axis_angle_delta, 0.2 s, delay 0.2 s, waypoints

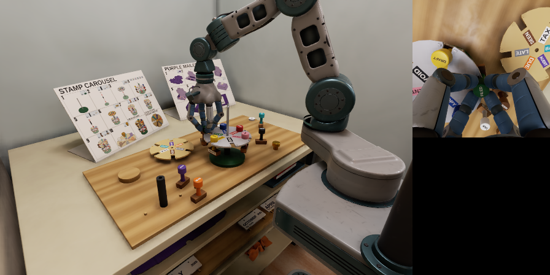R 535 89 128, 0 0 -100, 94 -35 0, 20, tips 0 -20 156, 20 0 156, 0 19 157, -19 0 157. Base. Camera -85 543 452, 73 -53 -43, -60 -80 -2

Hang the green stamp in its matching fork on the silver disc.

position: -1.6 -0.9 -0.5; rotation: -0.61 0.51 0.61 0.7; gripper: 0.5; thumb: 0.0 1.0 -0.5; index: -1.6 0.0 -0.8; middle: 0.0 -1.7 -0.8; ring: 1.6 0.0 -0.9
base: 0.0 0.0 0.0
